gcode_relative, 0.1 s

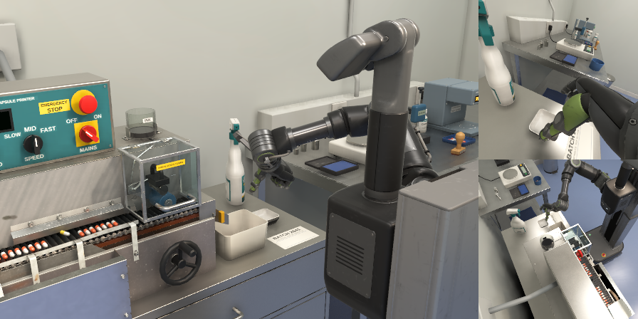R 550 -157 130, 47 2 -88, 1 -100 -1, 61, tips 16 -2 113, 17 100 109, 6 50 71, -12 46 63, -26 44 58. Camera -482 719 671, 75 -57 -33, -60 -80 -1

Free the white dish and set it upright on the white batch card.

G91 G1 X0.1 Y-0.4 Z-1.7 A-0.1 B0.2 C0.0 S60.8
